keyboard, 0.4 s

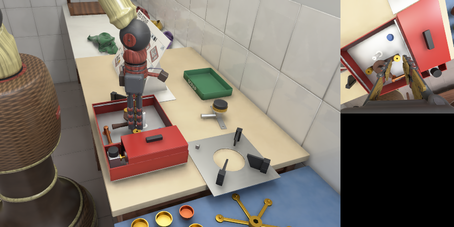R -80 534 702, 0 100 0, -5 0 -100, 35. Base. Camera 632, 3 58 81, 100 -5 0

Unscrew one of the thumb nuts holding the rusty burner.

> a1 f29
